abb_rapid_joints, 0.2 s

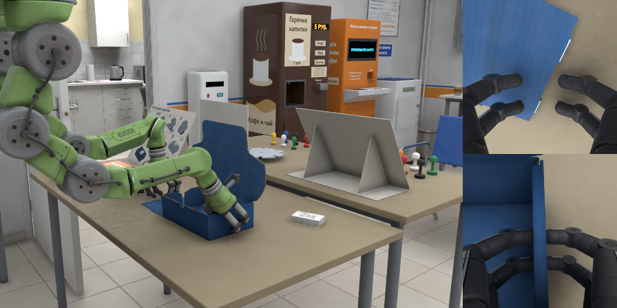R joints -1 -24 58 61 159 73 -109, 576 -192 19, 54 0 -84, 0 -100 0, 6, tips 19 -10 127, 18 12 126, -18 12 128, -18 -10 127. L joints 5 17 15 69 145 123 64, 565 205 9, 5 -13 -99, -34 93 -14, 38, tips 19 27 131, 18 -27 131, -18 -27 131, -18 27 131. Torso joints 709. Base. Camera -209 -1155 510, 61 76 -22, 78 -62 0
T_ROB_R: MoveAbsJ [-1.0,-24.2,58.0,60.6,158.9,72.7,-109.1], vmax, fine, tool0;
T_ROB_R: g_MoveTo 5.6;
T_ROB_R: Set_thumb [18.8,-9.8,127.2];
T_ROB_R: Set_index [18.4,11.8,126.0];
T_ROB_R: Set_middle [-18.4,11.6,128.0];
T_ROB_R: Set_ring [-18.4,-9.8,127.2];
T_ROB_L: MoveAbsJ [4.8,17.0,15.5,68.9,145.0,123.4,63.6], vmax, fine, tool0;
T_ROB_L: g_MoveTo 37.7;
T_ROB_L: Set_thumb [18.6,26.8,130.6];
T_ROB_L: Set_index [18.4,-26.8,130.5];
T_ROB_L: Set_middle [-18.4,-26.7,130.6];
T_ROB_L: Set_ring [-18.4,27.0,130.7];
Set_torso [709.4];
Set_base [0.0,0.0,0.0];

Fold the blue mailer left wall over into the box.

T_ROB_R: MoveAbsJ [-1.0,-23.1,56.5,58.9,159.2,72.3,-108.7], vmax, fine, tool0;
T_ROB_R: g_MoveTo 0.4;
T_ROB_R: Set_thumb [18.7,1.1,121.4];
T_ROB_R: Set_index [18.4,-7.4,115.7];
T_ROB_R: Set_middle [-18.4,-7.2,115.8];
T_ROB_R: Set_ring [-18.4,8.4,115.2];
T_ROB_L: MoveAbsJ [4.6,17.9,14.1,67.7,146.5,120.8,65.6], vmax, fine, tool0;
T_ROB_L: Set_thumb [18.6,26.9,130.5];
T_ROB_L: Set_index [18.4,-26.9,130.5];
T_ROB_L: Set_middle [-18.4,-27.5,130.5];
T_ROB_L: Set_ring [-18.4,27.9,130.9];
Set_torso [708.5];
Set_base [0.0,-0.2,0.0];
